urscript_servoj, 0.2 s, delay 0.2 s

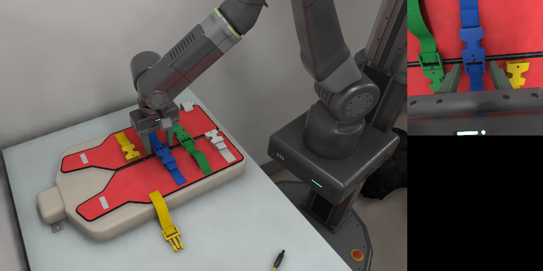R joints 25 39 91 1 51 76, 464 -255 73, 0 1 -100, 98 -18 -1, 50. Torso joints 418. Camera 798 310 746, -47 -54 -70, -76 65 1
servoj([0.4295, 0.6729, 1.5913, 0.0096, 0.8835, 1.3205])
rq_move(138)
set_torso([0.418])

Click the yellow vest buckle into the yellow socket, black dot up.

servoj([0.3203, 0.6064, 1.5695, 0.0093, 0.9693, 1.4303])
